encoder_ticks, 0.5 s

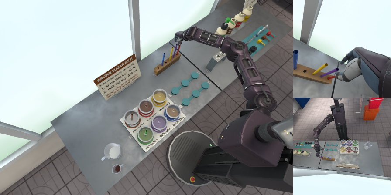R joints 87 53 -96 58 67 -54 46, 629 -437 244, 0 0 -100, 86 -51 0, 16, tips 13 19 104, 13 59 106, 6 36 62, -8 34 55, -18 33 50. Torso joints 742. Base. Camera 362 353 1186, 20 -32 -93, -82 -57 2
3036,2651,960,2709,2810,1438,2569,16,13,19,104,13,59,106,6,36,62,-8,34,55,-18,33,50,742,0,0,2048

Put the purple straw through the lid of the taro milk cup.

2984,2635,962,2675,2796,1490,2577,16,13,20,104,13,59,106,6,36,62,-8,33,55,-17,33,49,742,0,0,2048
